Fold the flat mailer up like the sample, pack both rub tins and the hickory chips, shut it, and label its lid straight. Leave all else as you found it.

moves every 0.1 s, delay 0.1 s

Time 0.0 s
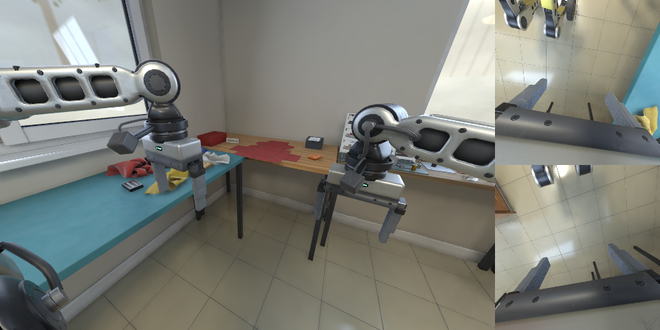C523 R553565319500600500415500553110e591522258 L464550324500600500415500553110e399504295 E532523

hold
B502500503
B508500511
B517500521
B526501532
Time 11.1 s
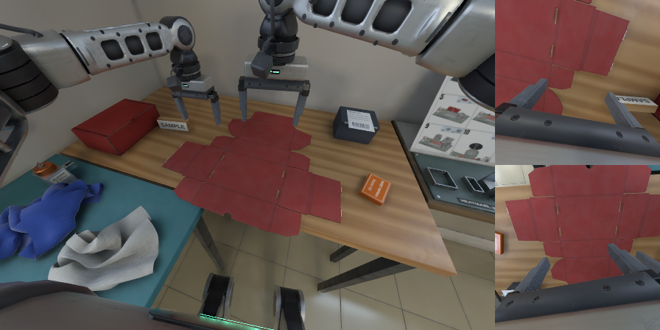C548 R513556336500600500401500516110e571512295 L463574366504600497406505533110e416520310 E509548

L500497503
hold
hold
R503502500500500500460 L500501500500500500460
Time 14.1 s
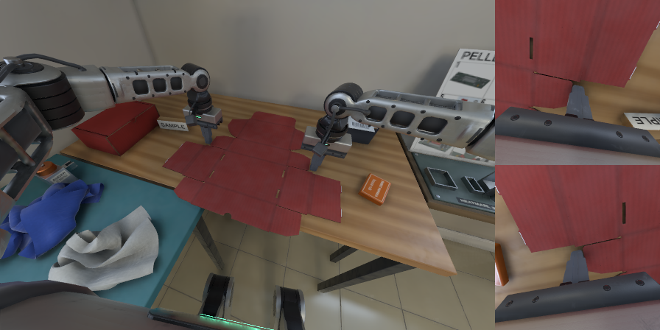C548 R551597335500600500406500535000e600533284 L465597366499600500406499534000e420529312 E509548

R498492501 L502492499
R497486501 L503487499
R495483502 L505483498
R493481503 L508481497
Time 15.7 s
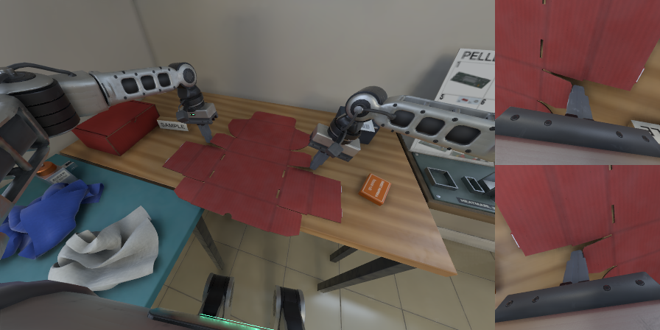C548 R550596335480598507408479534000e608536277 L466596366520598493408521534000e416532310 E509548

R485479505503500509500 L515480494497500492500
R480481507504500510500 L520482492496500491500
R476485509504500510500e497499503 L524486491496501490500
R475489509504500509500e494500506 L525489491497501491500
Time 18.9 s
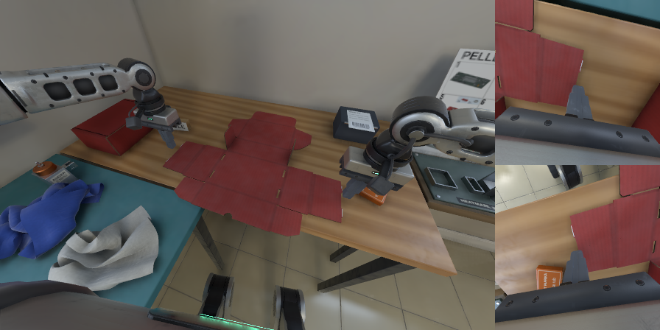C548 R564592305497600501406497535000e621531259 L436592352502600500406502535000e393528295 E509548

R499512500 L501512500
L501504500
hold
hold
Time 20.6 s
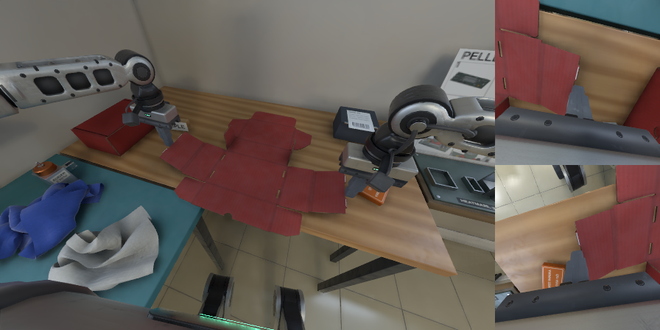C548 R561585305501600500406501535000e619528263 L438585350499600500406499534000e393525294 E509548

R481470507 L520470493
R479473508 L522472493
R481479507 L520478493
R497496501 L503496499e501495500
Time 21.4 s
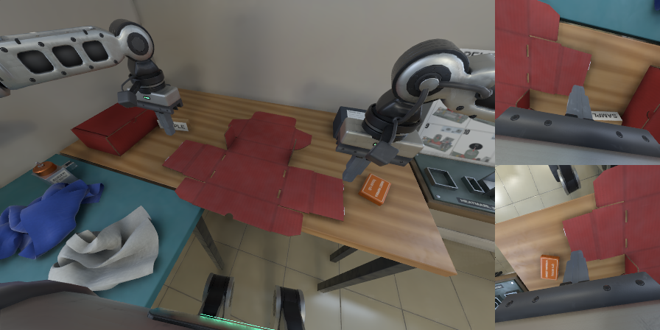C548 R558576307500600500406500535000e617525266 L442576349500600500406500534000e394521295 E509548

hold
hold
hold
hold
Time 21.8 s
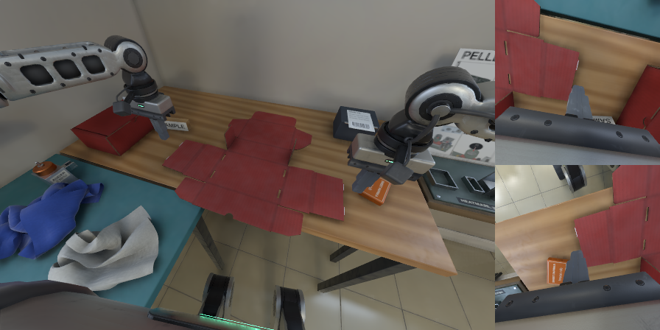C548 R563580304500600500406500535000e620526260 L436580351500600500406500534000e392523294 E509548

L500500500
R503508500 L498509501
R508523499500499500500 L495524502
R508532499 L495533501
R504532500 L498531500
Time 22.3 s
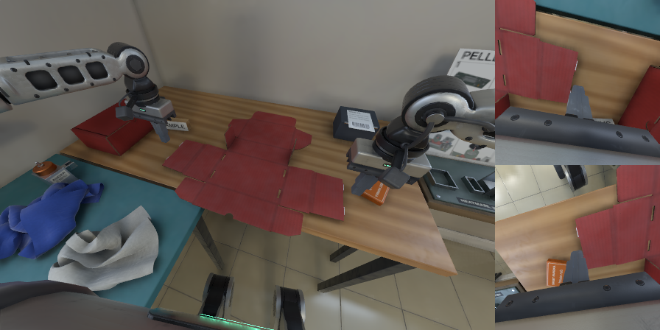C548 R565585304500600500406500534000e621528259 L435585352500600500406500534000e392525294 E509548

R500525501 L500524500
R499518500 L502518500
R498510500 L502511499
R497504501 L502504499
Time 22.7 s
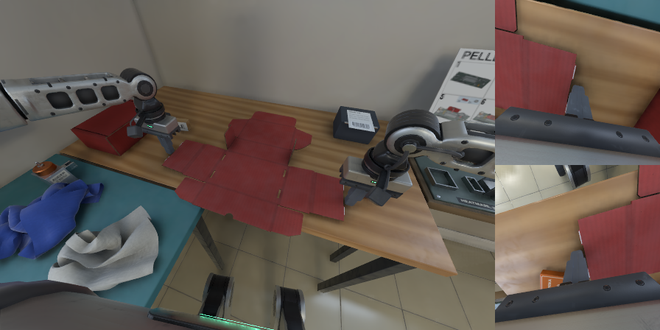C548 R566596304500600500406500534000e621533259 L435597351500600500406500534000e393529294 E509548

R496501501 L504501499
R496500502 L505501498
R496499502 L504500498
R498498501 L502498499
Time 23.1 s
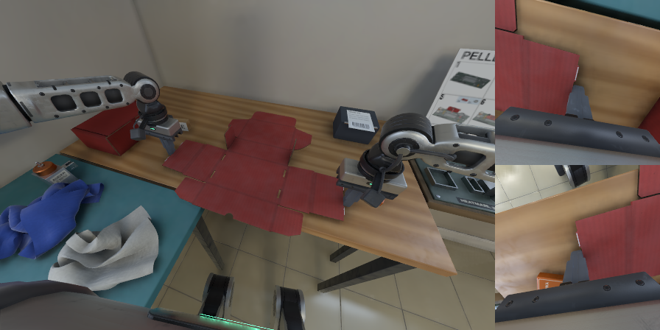C548 R564597305501600500406500534000e620533261 L436597351500600500406500534000e393529295 E509548

R497490501500500501500e500500500 L503490499e500493500
R495477502e499489503 L505477498
R492470502 L509469497
R489468504 L511468496
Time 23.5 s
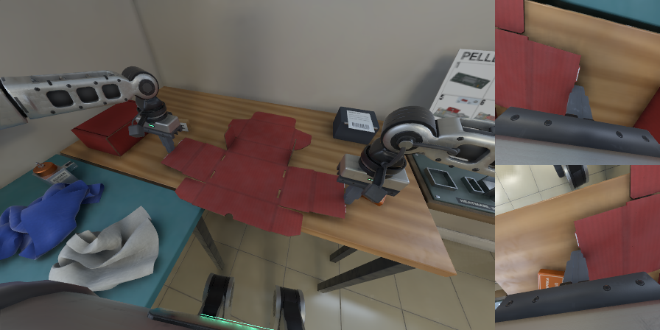C548 R563593305500600500406500534000e620532261 L437593351499600500406499534000e393527295 E509548

R486468505 L515469495
R483469506 L518470493500500500500
R481471507 L520471492e506486504
R479474508 L522473492e508485505
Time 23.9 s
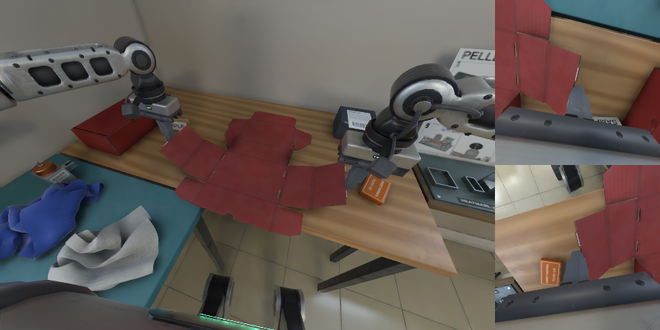C548 R558579307500600500406500534000e617526266 L442579349499600500406499534000e394523295 E509548

R478477508 L522477492
R480482507 L520482493
R491492504 L509493497
R509507497 L491508503
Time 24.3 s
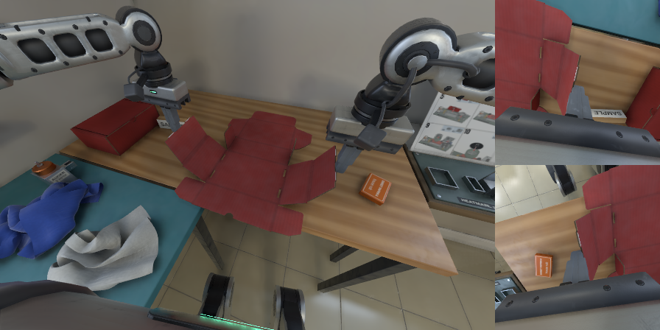C548 R549568310500600500406500534000e611521273 L451568346499600500406499534000e397518298 E509548

R525520491 L475520509
R534527487 L466527513
R529522489 L470523511
R514510495 L485510505
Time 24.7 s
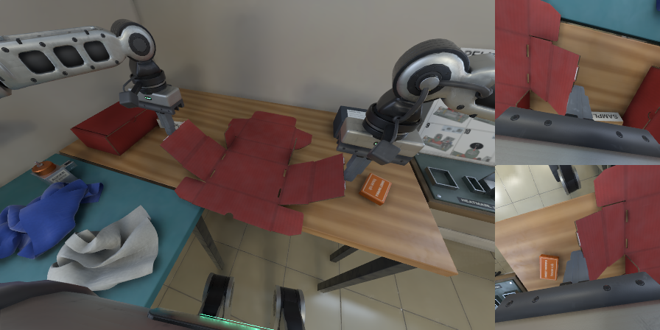C548 R558575307500600500406500534000e617525265 L442576349500600500406500534000e394521295 E509548

R503502499
hold
hold
R484506486e497499505 L503506478
R467513472e493501512 L507513457
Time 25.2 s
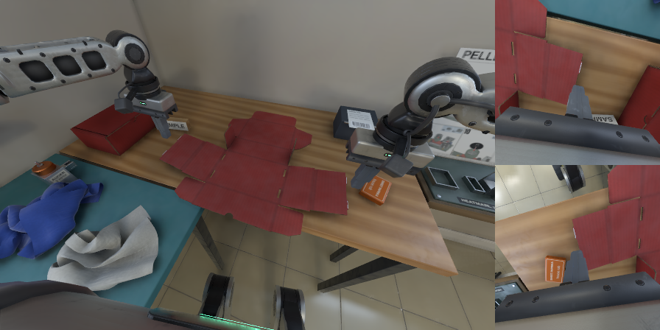C548 R562578306500600500406500534000e619526262 L438578350500600500406500534000e393522294 E509548

R461516468e487503519 L509516451
R461518473 L513519454
R463524483 L518524463
R468529492 L520529474
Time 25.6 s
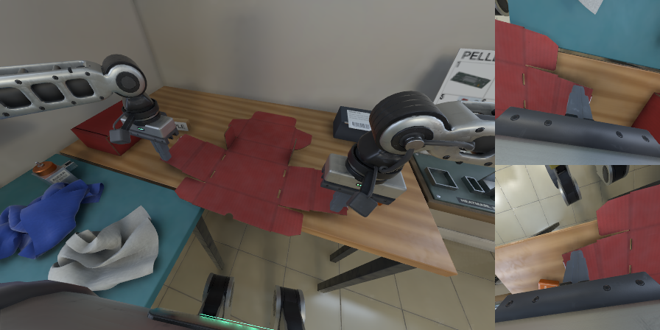C548 R546585293500600500406500534000e614528270 L443585330499600501406499534000e386525286 E509548

R480527498 L514528486
R492521501 L507521495
R497512501 L504511498
R497503502 L503503499
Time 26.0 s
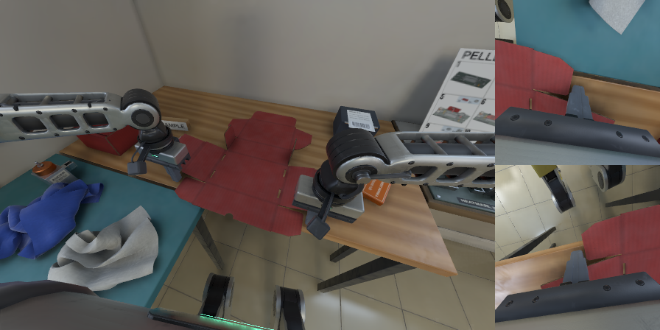C548 R537596291500600500406500534000e607534278 L449597323499600500406499534000e387529288 E509548

R496500502 L504501499e501498502
R496500502 L504500499e501497502
R498499501e500500501 L503499499e501497501
R499497501e499499501 L502497499
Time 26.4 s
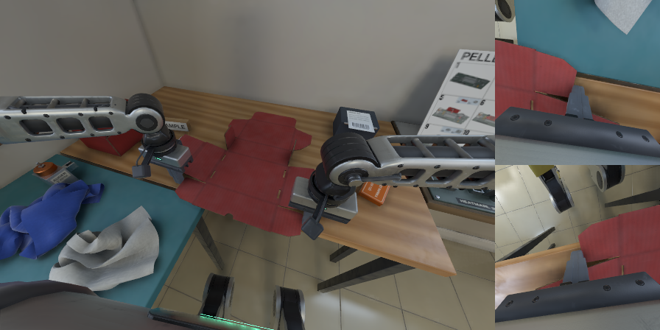C548 R535598292500600500406500534000e606535279 L450598323499600500406499534000e388529289 E509548

R499492501 L503492499
R497486501 L503487499
R495483502 L505484499
R493482502 L507482498
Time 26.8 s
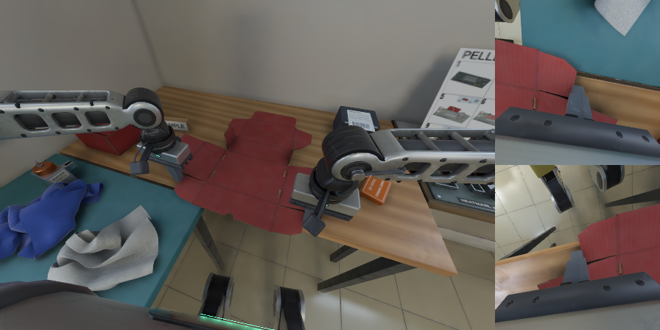C548 R535594292501600500406501534000e606533279 L450594322499600500406499534000e388527289 E509548

R490482504 L510481496
R490484504 L510484496499500498500
R501494500502499505500 L499494500498500494500
R512505496504500510500 L488505505497500490500
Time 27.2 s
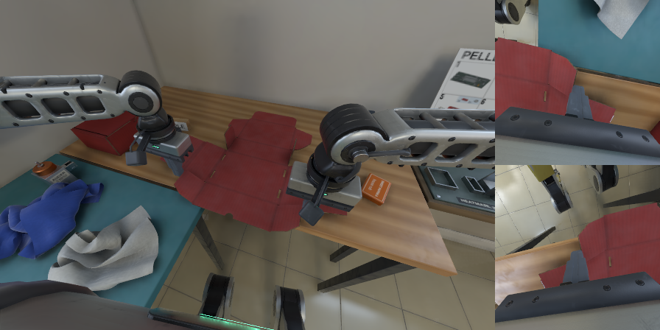C548 R532587293501600500406501534000e603529282 L453587321499600500406499534000e389525290 E509548

R514515495504500512500 L486515506496500488500
R509521497504500512500 L491522504495500488500
R503519499503500508500 L497520501497500492500
R497512501502500504500 L503512498499500496500
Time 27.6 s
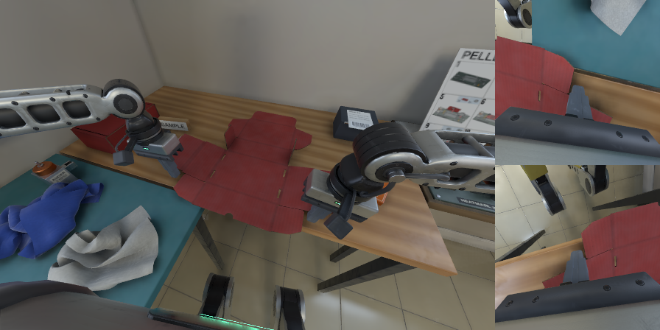C548 R537592292484599505407483534000e615535269 L449593323516599494407517533000e383529283 E509548

R494506502 L506505498
R493500503500500501500 L508499497499500499500
R492490503501500503500 L509490497499500497500
R490482504502500506500 L510482497498500494500
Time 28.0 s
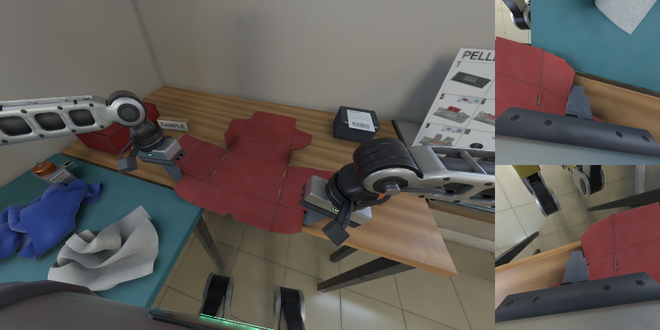C548 R535596292480598507408479533000e615537268 L451596322520598492408521533000e383530283 E509548

R485480505503500509500 L515480495497500491500
R480481507504500510500 L519482493497500490500e500495500
R477485508504500510500 L523486491496500490500
R475489509503500509500 L525489491497500491500
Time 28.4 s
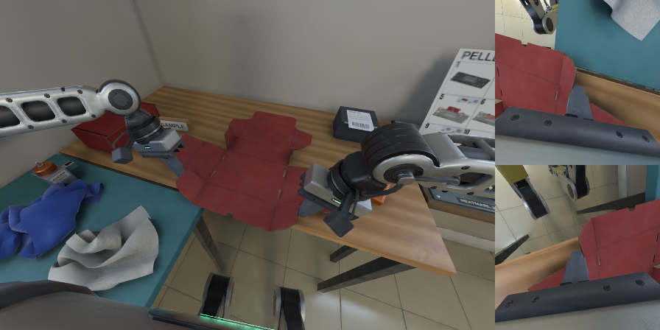C548 R529588294469594511411467532000e615536268 L457588320531594489411533532000e383529282 E509548

R474495509502500506500 L525494491498500494500
R474499510 L525499491
R476505509 L525505491
R477510508e480504520 L524511491
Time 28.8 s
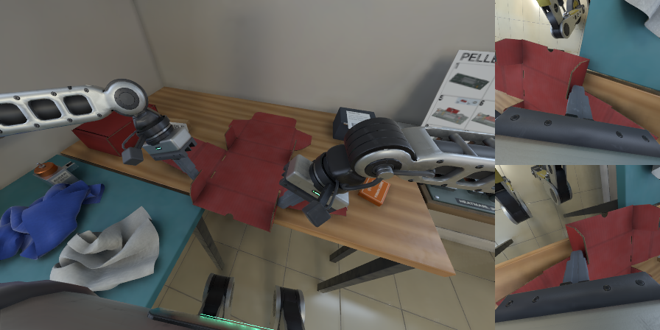C548 R518586298461591514415458531000e610538275 L468586316539591486414542531000e385530286 E509548

R480515507 L520516492e510502513
R484518506 L515518494
R490517504 L510516497
R495514502 L506514498
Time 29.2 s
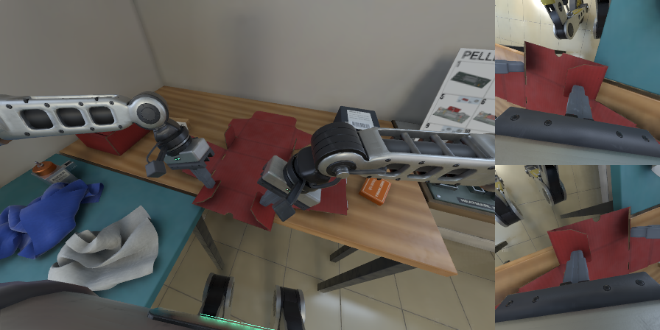C548 R509591302461591514415458531000e601540282 L477591313539591486414542531000e390530291 E509548

R498509501 L502509499
R499505500 L501505500
hold
R500500500 L500500500
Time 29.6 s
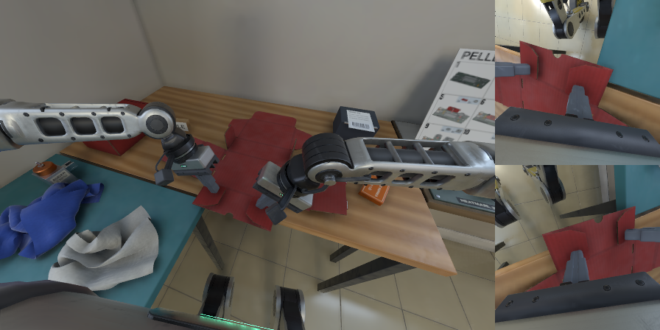C548 R507595302461591514415458531000e600542283 L478595313539591486414542531000e391532293 E509548

R503492499 L497492501
R508483497 L492483503
R516478494 L484478506
R524479491 L476479509
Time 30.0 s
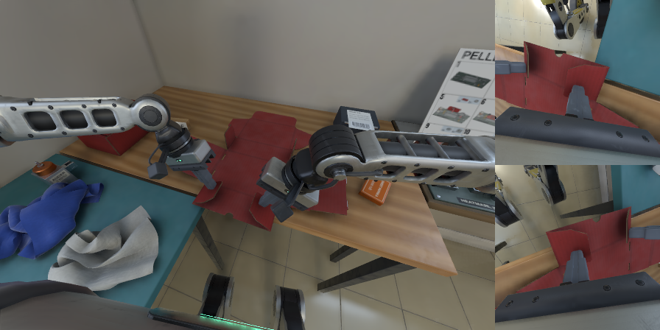C548 R510590301461591514415458531000e602540282 L476590313539591486415542531000e390530291 E509548

R530486489 L471486511
R530494489 L470494511
R518498494 L481498507
L494500502
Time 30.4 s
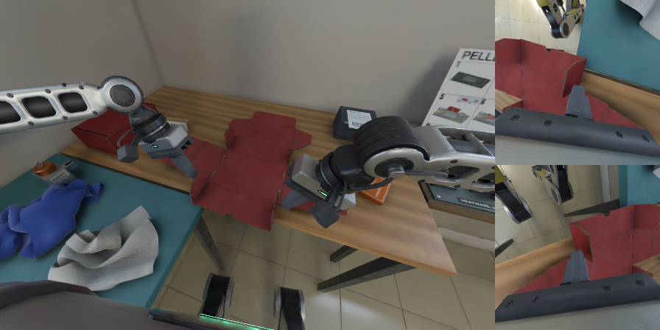C548 R522584297461591514415458531000e613536271 L463584318540591486415542531000e384529284 E509548

hold
hold
hold
R500500500
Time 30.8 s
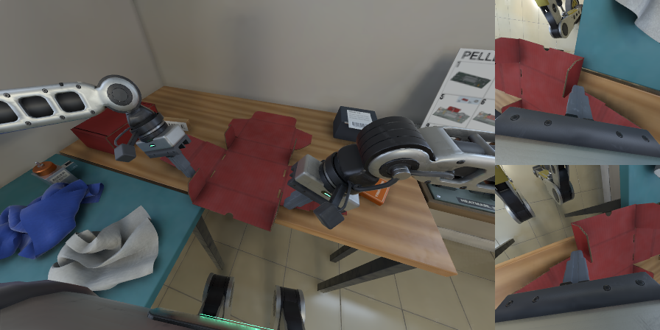C548 R522584297461591514415458531000e614536270 L463584318540591486415542531000e383529283 E509548

R504499504500500499540 L499497499500500501518
R517495518499500497540 L496488498502501507500
R522494530497500493540 L494480496505500512500
R507497533496500489536 L496481493506500514500e506485507
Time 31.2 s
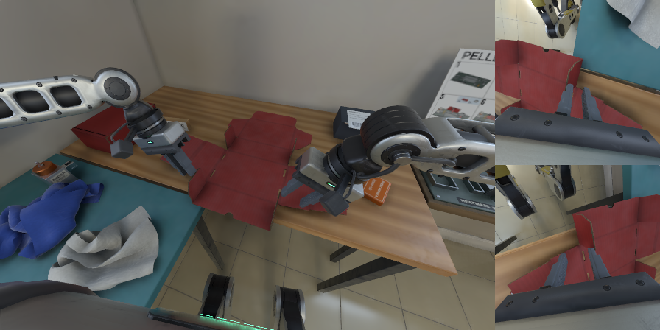C548 R527583302464592513413462532054e614535269 L462581317533594488412535532018e384528284 E509548

R487501532496500487500 L499487491507500513500
R473505527495500486500e451489545 L503493490508499512500
R466507523495500486500e445489542 L507499488508499512500
R463507522496500486500 L509507488508500511500
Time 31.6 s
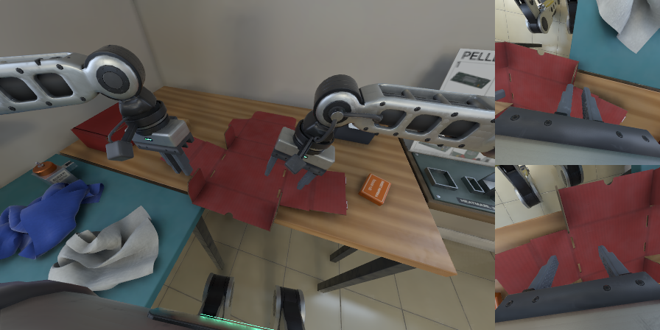C548 R520584315483598505407482533076e600531284 L462576313514599500407513534018e386522287 E509548

R466511520496500488500 L508514490507500508500
R476523514497500492500 L504517493504500504500
R487532508499500495500 L502517497
R494530503 L502515499500500501500
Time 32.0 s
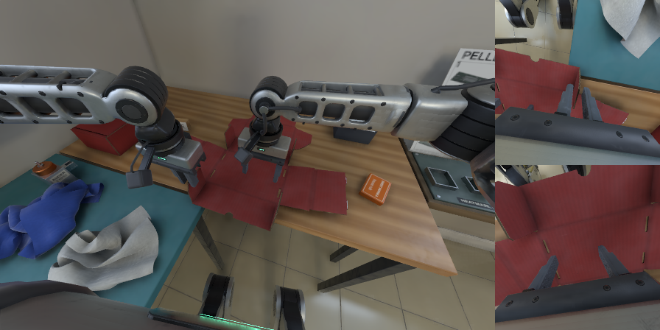C548 R508592322499600499406499534076e577530296 L465582309503600508406500534018e392521293 E509548

R498522500 L501510500
R501512500 L501505500
hold
hold
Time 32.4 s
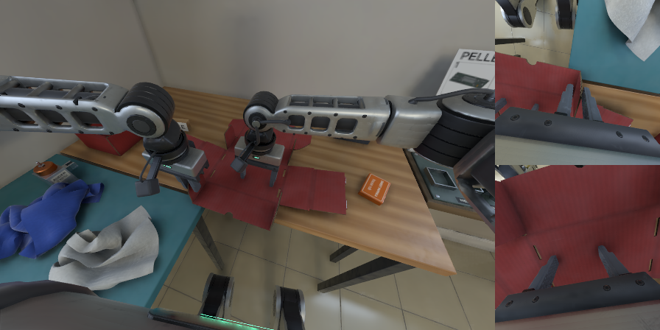C548 R507597323500600500406500534076e573534297 L465586309503600508406500534018e393524295 E509548

hold
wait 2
L499500502
hold
hold
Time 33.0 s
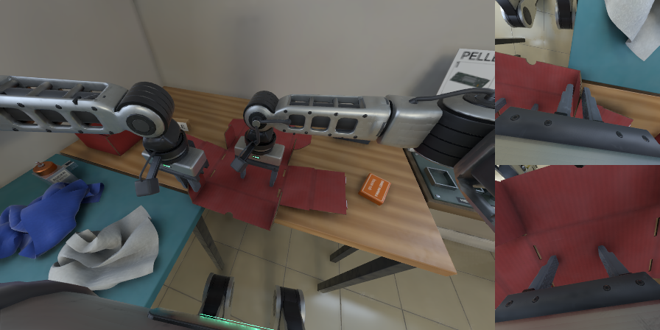C548 R507596323500600500406500534076e573534297 L465586310503600508406500534018e393524295 E509548

L500500501500500500482
hold
hold
hold
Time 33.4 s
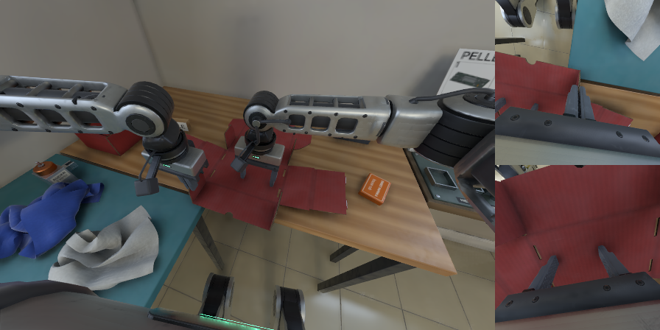C548 R507596323500600500406500534076e573534297 L465585310503600508406500534002e393524295 E509548

hold
L501499504498500500500
L501496507497500501500
L503493511496500501500
L505490516495500502500
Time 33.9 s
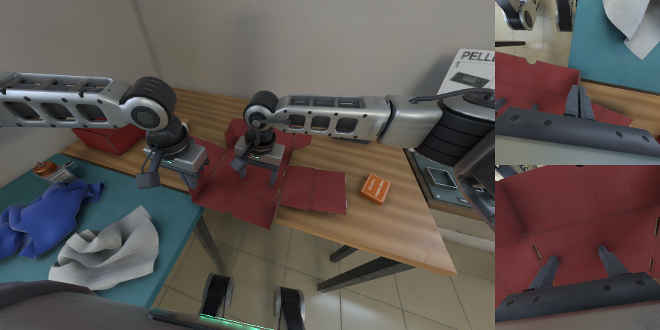C548 R507596323500600500406500534076e573534297 L465585311501600503406500535002e394523295 E509548

L508488520495499502500
L510488524495499501500e518492513
L512490526495498501500e518492513
L513493527495498501500
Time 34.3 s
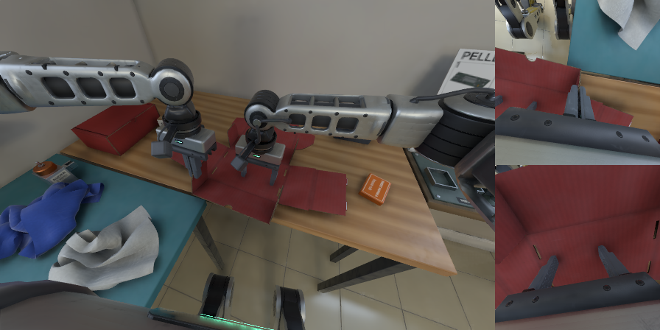C548 R507596324500600501407500535076e574534297 L467582317495599489407499536002e400521301 E509548

L513497527494497501500
L512502528495497500500
R498512495 L512508526495497501500
L511513524496496501500
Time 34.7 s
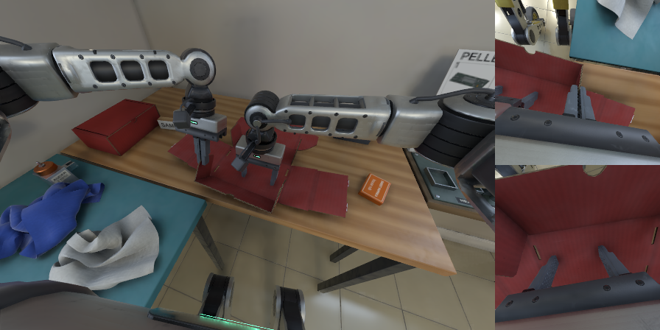C548 R508597325501600502406500535076e574534297 L471580326490596475407500537003e411521308 E509548

L509517520497497501500
L507520516497497502500
L505522512497497502500
L504523509498498501500
